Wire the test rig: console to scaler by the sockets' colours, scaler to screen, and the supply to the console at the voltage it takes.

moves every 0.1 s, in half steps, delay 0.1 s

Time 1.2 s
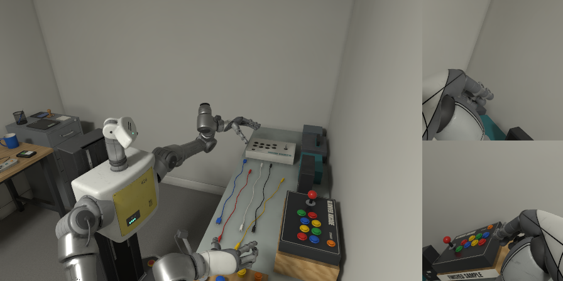C528 R512662394533540585594494466104t509490633i525612635m507613635r489613631e416708336 L544639539580545462447527420104t509510633i525388635m506387635r489387631e486684599

R497458499e500460500 L497456499e500458500
R496460499e498462501 L496458499e500460500
R496458499e500462500 L496458499e500462500
R497456499e503460501 L497456499e500458500
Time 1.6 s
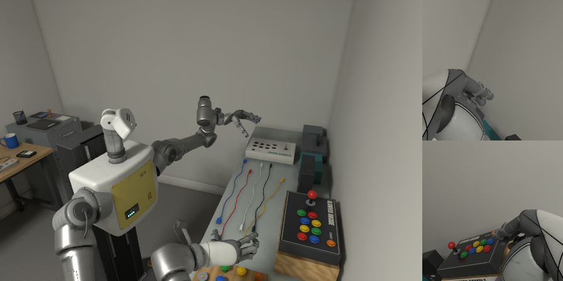C528 R512654394533540585594494466104t509490633i525612635m507613635r489613631e416699335 L544631539580545462447527420104t509510633i525388635m506387635r489387631e486676599

R497458499e501460502 L497458499e500460500
R497460499e499460503 L497460499e498462501
R497466499e495466504 L496466499e496468499
R496478499e497478503 L496476499e497478499
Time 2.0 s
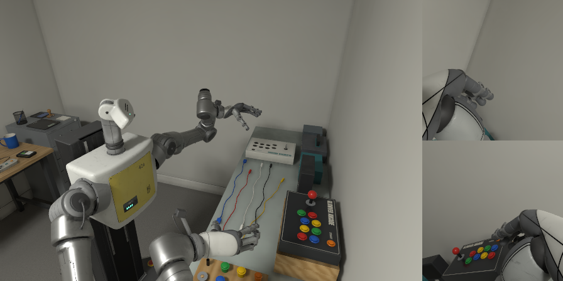C528 R512644394533540585594494466104t509490633i525612635m507613635r489613631e416690336 L544621538580545462447527420104t509510633i525388635m506387635r489387631e486667599

Re498492501
hold
hold
hold
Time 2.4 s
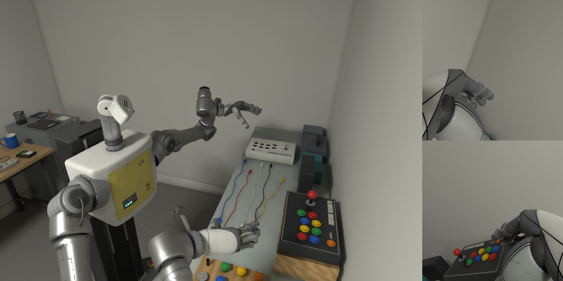C528 R512643394533540585594494466104t509490633i525612635m507613635r489613631e415687336 L544620538580545462447527420104t509510633i525388635m506387635r489387631e485664599

hold
R497496499 Lm500501500
Li497500500m499516499r500509501
Li494500500m498543486r499540495
Li493500500m500558461r500566467
Li494500500m501546449r500556446
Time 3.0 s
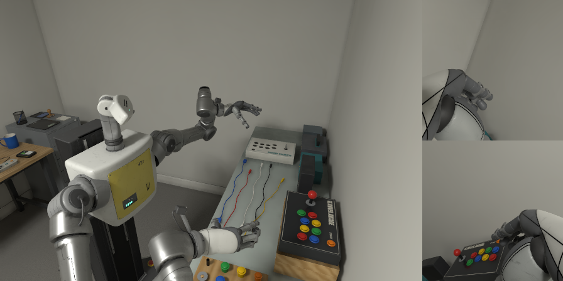C528 R512642394533540585594494466104t509490633i525612635m507613635r489613631e416687336 L544620538580545462447527420096t509510633i522388635m505407633r488401632e485664599

Lm502522461r502528451
hold
Lm500501495r501502492
Lm500500498r500500495
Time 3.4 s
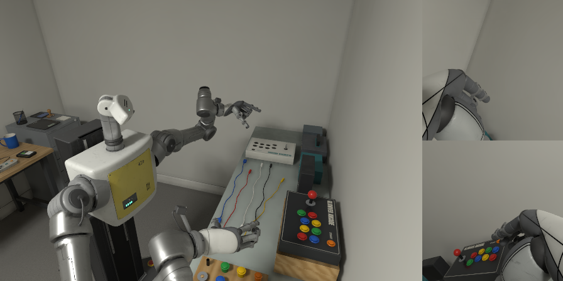C528 R512642394533540585594494466104t509490633i525612635m507613635r489613631e416687336 L544620538580545462447527420073t509510633i516388634m506453582r489457577e485664599

R496498499 Lt500497501i500506502r500499496
R485498493496502501500 L498494501t501493501i500509502e494490506
R469496485493506505500 L497490499t501490501i500512501e494482508
R451494475487508507500 Lt502489500i500511500e498486505
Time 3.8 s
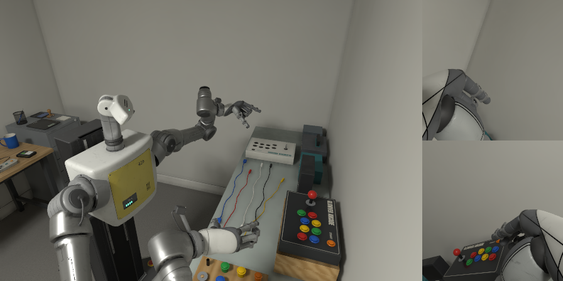C528 R511643394534541585594494466104t509490633i525612635m507613635r489613631e415687335 L544619539580545462447527420068t509507634i516393636m506453580r489457572e485663599

R437494465484510510500 L494494500t502491499i500509498
R423494457479512512500 Lt502491498i500509495
R411494453476516515500 Lt502491495i500509492
R405494449474516516500e418438461 L497498499t502490492i500509490
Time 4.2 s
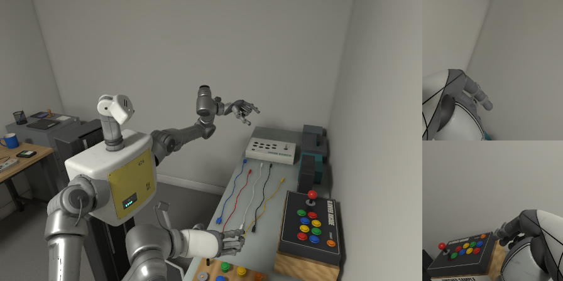C528 R499642386537553576591496459104t509490633i525612635m507613635r489613631e403679327 L544619539580545462447527420047t511494633i516408634m506453580r489456572e484662600

R403494447472516516500e415438469 Lt502490490i500509493
R404494449473516518500e412434474 Lt502490493i501510496
R404494449473518518500e409432481 Lt502491496i501510499
R405494449473518518500e407436488 Lt501493499i501506500
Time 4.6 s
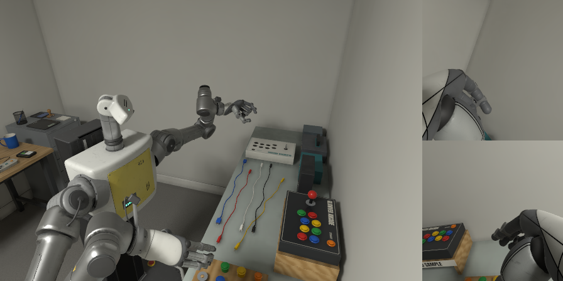C528 R478642374539571559585497447104t509490633i525612635m507613635r489613631e384665320 L544618538580545462447527420028t514481623i517420624m506453580r489456572e484662600

R405494449473516518500e410440498 Li501505500
R405494449471516519500e412446504 Lt501496500i501504500
R405496449471518519500e420460509 Lt501496500i500503500
R406496451473518518500 Lt501496500
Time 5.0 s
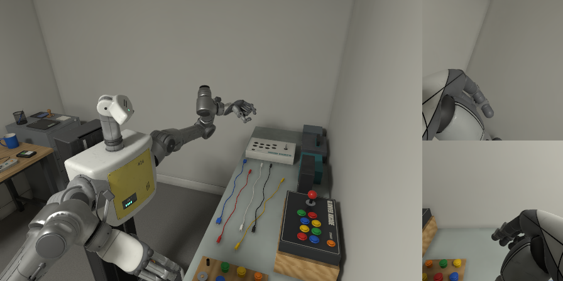C528 R458642362536585538577495437104t509490633i525612635m507613635r489613631e363653320 L544618538580545462447527420018t516474622i518428624m506453580r489456572e484662600

R411496451474516518500 Lt500499500i500503499
R419498457476514515500e436486518 Lt500495499i501507498m500500498r500500498
R429498461479512514500e431478522 Lt500498500i500501500m500500501r500500499
R445498471485510512500e440474521 Lt500499500m500500501r500500501
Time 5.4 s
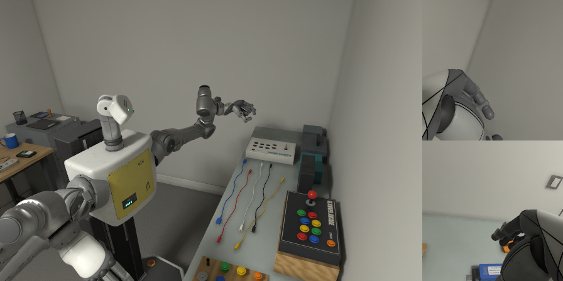C528 R439642351530594516569491429104t509490633i525612635m507613635r489613631e349650323 L544618538580545462447527420012t516470622i518431623m506453579r489456571e484662600

R461498480488506508500e457480517 Li499497501r500500501
R479498488493504505500e478488510
Re493490505 Li500499500
hold
